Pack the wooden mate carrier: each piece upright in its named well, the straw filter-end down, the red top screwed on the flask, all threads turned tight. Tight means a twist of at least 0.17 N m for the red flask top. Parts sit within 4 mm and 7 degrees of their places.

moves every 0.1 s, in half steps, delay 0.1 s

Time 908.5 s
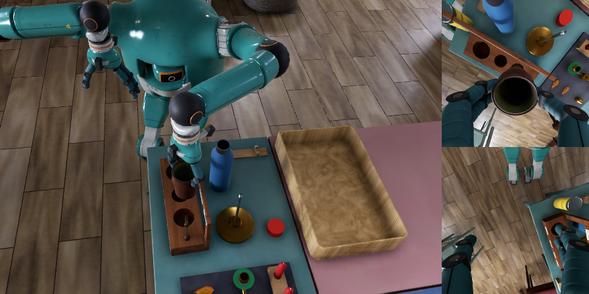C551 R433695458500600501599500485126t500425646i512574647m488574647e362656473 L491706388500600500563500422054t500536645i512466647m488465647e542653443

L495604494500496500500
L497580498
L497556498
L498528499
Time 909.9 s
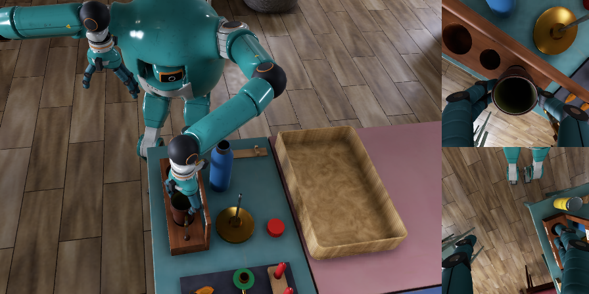C551 R433695458500600501599500485126t500425646i512574647m488574647e362656473 L490734386500600501566501424054t500536645i512466647m488465647e542665438

L500510500
L500510500e497498501
L500510500
L499510502
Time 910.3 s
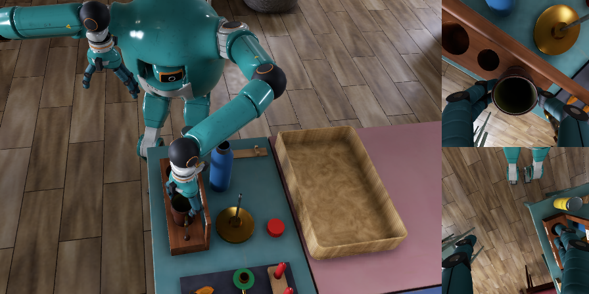C551 R433695458500600501599500485126t500425646i512574647m488574647e362656473 L490736386500600501566501425054t500536645i512466647m488465647e542666438

L500510500
L500510500
L500510500
L500512500
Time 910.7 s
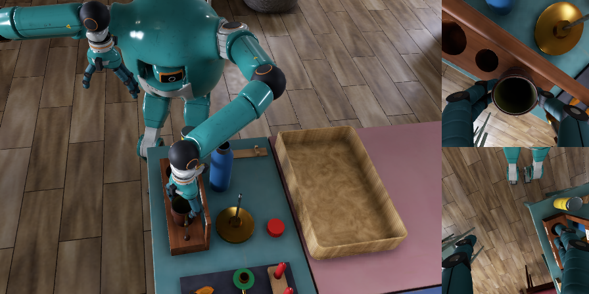C551 R433695458500600501599500485126t500425646i512574647m488574647e362656473 L490739386500600501566501425054t500536645i512466647m488465647e542666438

L500512500
L500510500
L500508500
L500510500
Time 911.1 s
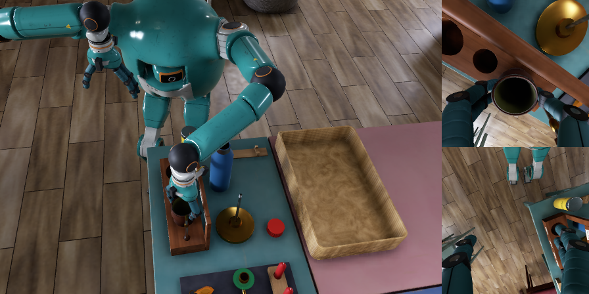C551 R433695458500600501599500485126t500425646i512574647m488574647e362656473 L490741386500600501566501424054t500536645i512466647m488465647e542668437

L500512500
L500512500
L500510500
L500510500
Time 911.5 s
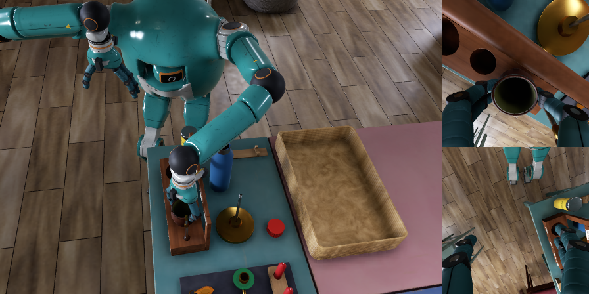C551 R433695458500600501599500485126t500425646i512574647m488574647e362656473 L490744386500600501566501424054t500536645i512466647m488465647e542669437

L500510500
L500500500
hold
hold
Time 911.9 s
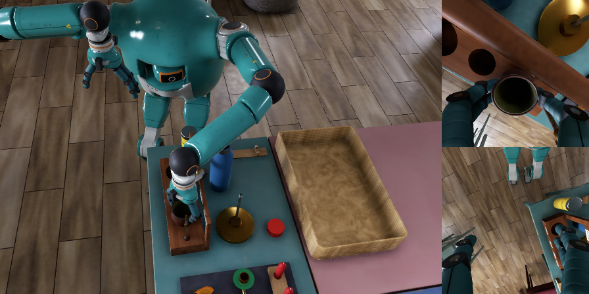C551 R433695458500600501599500485126t500425646i512574647m488574647e362656473 L490745386500600501566501424054t500536645i512466647m488465647e542669437

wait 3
L500500500500498500500t500480496i500517496m500518496
Lt500491499i500508499m500508499
L500500500500498500500t500501500i500499500m500499500
L498498499t500501500i500498500m500498500
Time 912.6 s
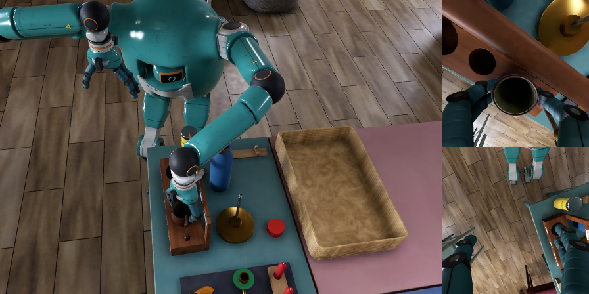C551 R433695458500600501599500485126t500425646i512574647m488574647e362656473 L490745386500600501566501425054t500537645i512466647m488464647e542669437

L499482502t500502500i500497500m500497500
L497460505t500503500i500496500m500496500
L494434513t500509500i500489500m500491500
L488420524500498500500t500510500i500488500m500490500
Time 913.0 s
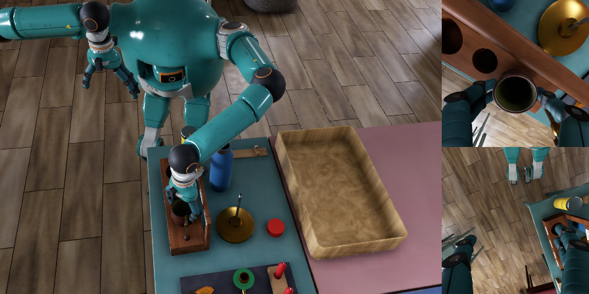C551 R433695457500600501599500485126t500425646i512574647m488574647e362656473 L490741387500600501567501425062t500541645i512462647m488460647e542667437

L479420541500496500500t500507500i500492500m500493500
L472432561500496500500t500502500i500498500m500498500
L466448584501494498500t500499500m500501500
L467460601501492498500
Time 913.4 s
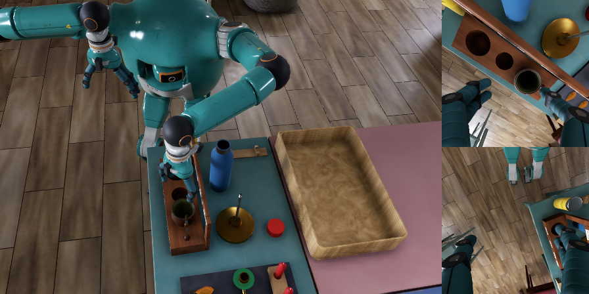C551 R433695458500600501599500485126t500425646i512574647m488574647e362656473 L485724395499600500568501427080t500549645i512452647m488452647e544658441

L472468610500492500500e518458527
L482472614500490500500t500499500e521458529
L496476614502488501500e526466530
L506478614503488499500e532470532
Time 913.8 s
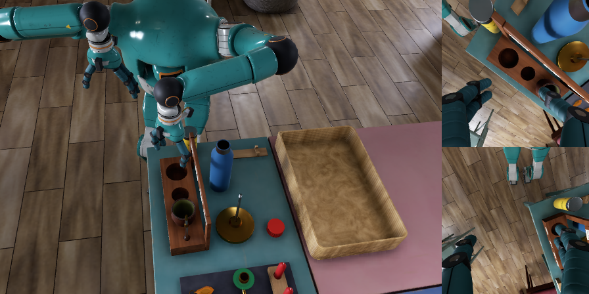C551 R433695458500600501599500485126t500425646i512574647m488574647e362656473 L480717416500600499572500431078t500548645i512453647m488453647e548649447

L519484613503488499500e536476532
L528490607502488501500e543490530
L532508590502488501500e541508519
L530530572501490498500e530512509
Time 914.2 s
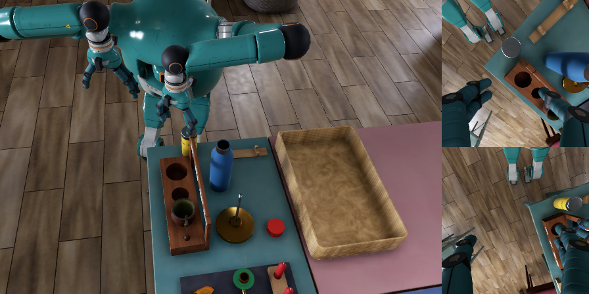C551 R433695458501600501599500485126t500425646i512574647m488574647e362656473 L483713444500600499579500439078t500548645i512453647m488453647e556644454

L525554552501492498500
L519568535
L512562521502498501500
L506548512502498501500
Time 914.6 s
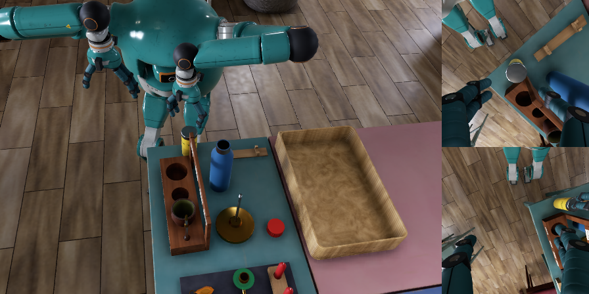C551 R433695458501600501599500485126t500425646i512574647m488574647e362656473 L488721455500600499582499443078t500548645i512453647m488453647e561648454

L504526505
hold
hold
hold
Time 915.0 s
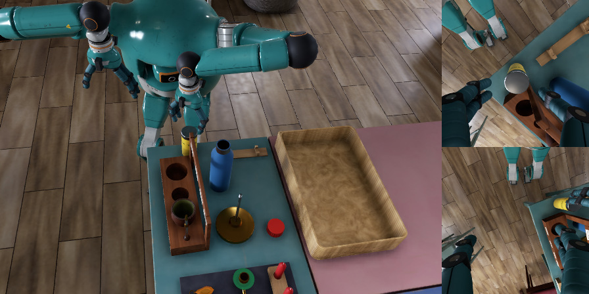C551 R433695458500600501599500485126t500425646i512574647m488574647e362656473 L490730458500600500583500444078t500548645i512453647m488453647e561650453

hold
L500510500t500496500i500504499m500504499
L503522499
L504534501i500504500m500504500
L503540499t500495500i500505500m500504500
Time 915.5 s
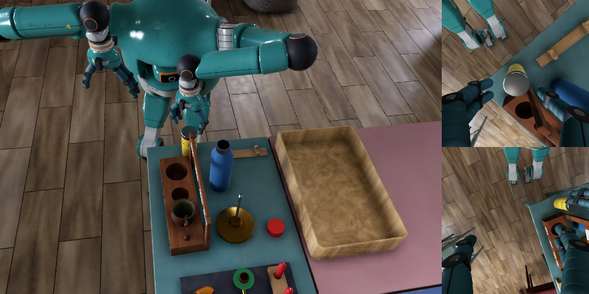C551 R433695458500600501599500485126t500425646i512574647m488574647e362656473 L490733458500600500583500444071t500545645i512456646m488456646e561652452

L500536500t500499500i500502500m500502500
L500526500e490504493
L500514500e495500497
hold
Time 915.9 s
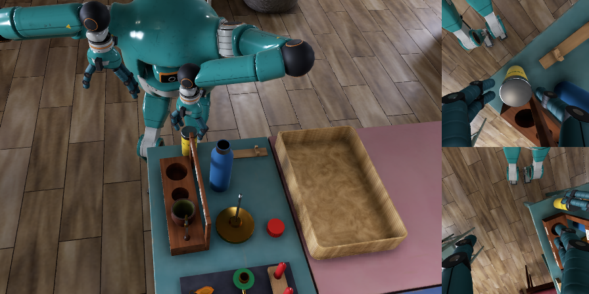C551 R433695458500600501599500485126t500425646i512574647m488574647e362656473 L490739458500600500583500444067t500543645i512459646m488458646e560654449

hold
hold
L500500500
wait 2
Lt500492500i500509500m500508500
L500500500500502500500t500488500i500512500m500512500
Lt500488500i500512500m500512500
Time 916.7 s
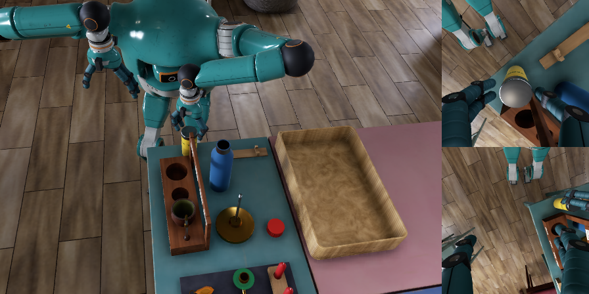C551 R433695458500600501599500485126t500425646i512574647m488574647e362656473 L490740458500600500583500444064t500542645i512460646m488460646e559655449

Lt500488500i500512500m500512500
Lt500497500i500501500m500502500
L500496500t500489497i500505499m500508498
L498478499t500480493i500512496m500514496
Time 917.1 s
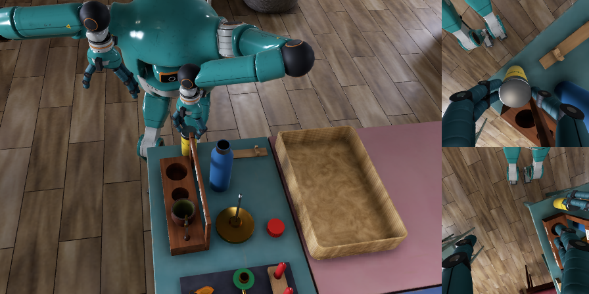C551 R433695458500600501599500485126t500425646i512574647m488574647e362656473 L490740458500600500582500443047t500533646i512470647m488468647e560655449

L498454499t500479493i500514496m500516495
L497424498t500477493i500518496m500520495
L495398497
L492380494500502500500t500478493e509456536
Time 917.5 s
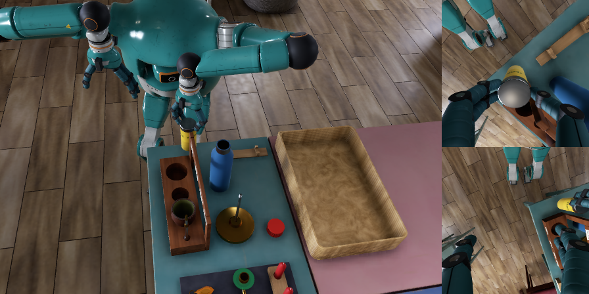C551 R433695458500600501599500485126t500425646i512574647m488574647e362656473 L490730458500600500582500443044t500531645i512470646m488468647e561651452

L490376493e501464527
L485382490e492476512
L483396483501502498500e481486496
L473426472501504498500e468496483
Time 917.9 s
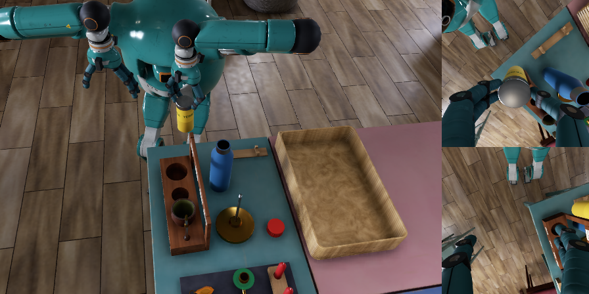C551 R433695458500600501599500485126t500425646i512574647m488574647e362656473 L487701455499600500582500443044t500531645i512470647m488469647e562644458

L464460460500506500500
L456498438500510500500
L452528418500512500500
L464552402500512500500
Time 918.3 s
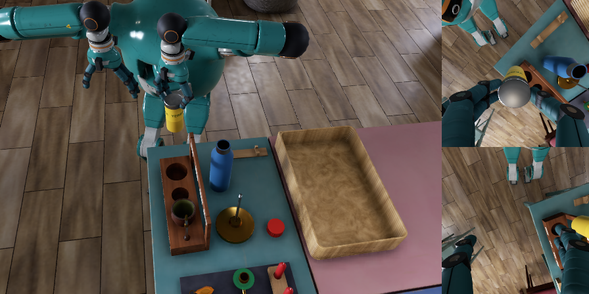C551 R433695458500600501599500485126t500425646i512574647m488574647e362656473 L479695444500600500578500438044t500531645i512470647m488469647e554643453

L481564394499514502500
L506570392497514501500
L527570397497514501500e506542480
L540572411497512501500
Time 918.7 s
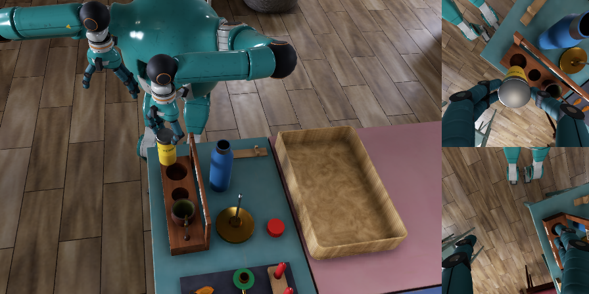C551 R433695458500600501599500485126t500425646i512574647m488574647e362656473 L476707424500600501572500431044t500531645i512470647m488469647e547653445

L545570424497510501500
L538558446498508499500
L524542468
L510522485
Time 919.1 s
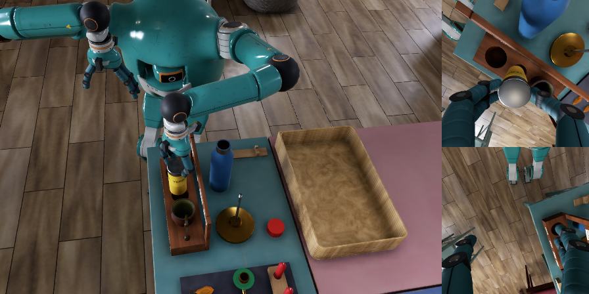C551 R433695458500600501599500485126t500425646i512574647m488574647e362656473 L484721408500600500566500425044t500531645i512470647m488469647e550661442

hold
hold
hold
hold
L500502500
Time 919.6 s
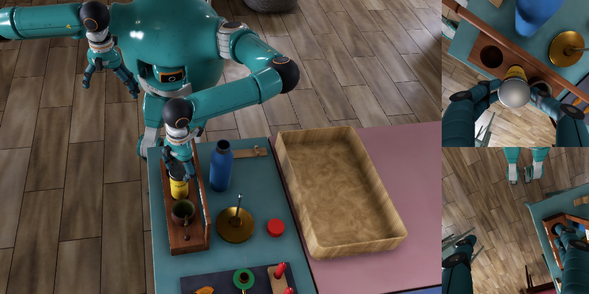C551 R433695458500600501599500485126t500425646i512574647m488574647e362656473 L486724406501600500566499425044t500531645i512470647m488469647e551663442

L501506498
L501510498502500501500
L501510498
L501510498
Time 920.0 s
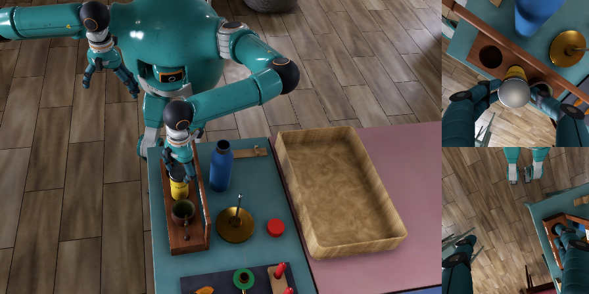C551 R433695458500600501599500485126t500425646i512574647m488574647e362656473 L486726406500600500566500425044t500531645i512470647m488469647e551663441

L500510500
L499512502
L500510500
L500510500
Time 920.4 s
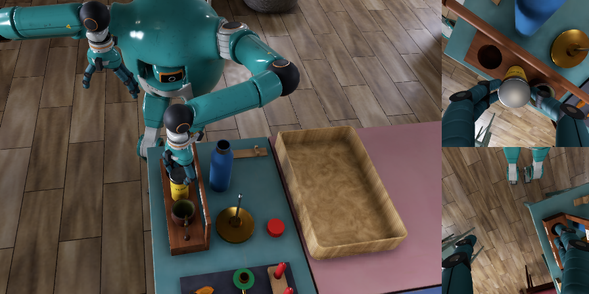C551 R433695458500600501599500485126t500425646i512574647m488574647e362656473 L486729406500600501566500425044t500531645i512470647m488469647e551664441

L500510500
L500510500
L500510500
L500512500
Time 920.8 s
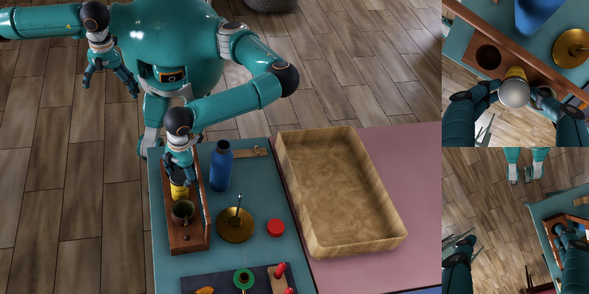C551 R433695458500600501599500485126t500425646i512574647m488574647e362656473 L486731406500600501566500425044t500531645i512470647m488469647e551665441

L500512500
L500510500
L500510500
L500510500
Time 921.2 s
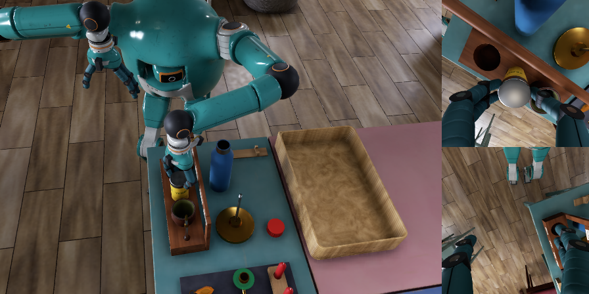C551 R433695458500600501599500485126t500425646i512574647m488574647e362656473 L486733406500600501566500425044t500531645i512470647m488469647e551667440

L500510500
L500510500
L500510500
L500510500
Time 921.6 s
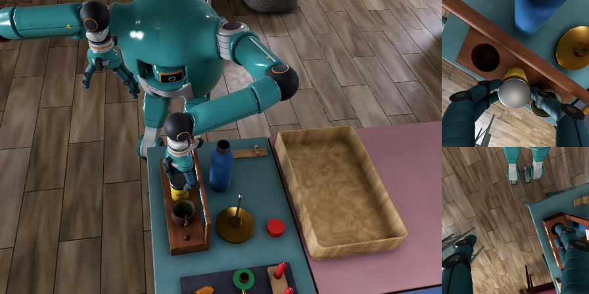C551 R433695458500600501599500485126t500425646i512574647m488574647e362656473 L486736406500600501566500425044t500531645i512470647m488469647e551668440

L500512500
L500512500
L500500500
hold
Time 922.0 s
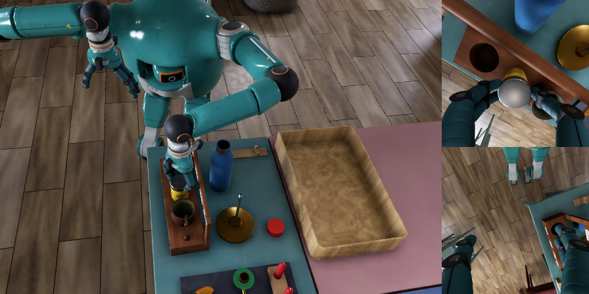C551 R433695458500600501599500485126t500425646i512574647m488574647e362656473 L486737406500600500566500425044t500531645i512470647m488469647e551669440

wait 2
L500500500
hold
Rt500502500i500498500m500498500 Lt500482495i500515496m500517496
R515502506500496500500t500511500i500489500m500489500 Lt500492499i500507499m500507499
R536502515497492501500t500512500i500488500m500488500 L500500500500502500500t500501500i500499500m500499500
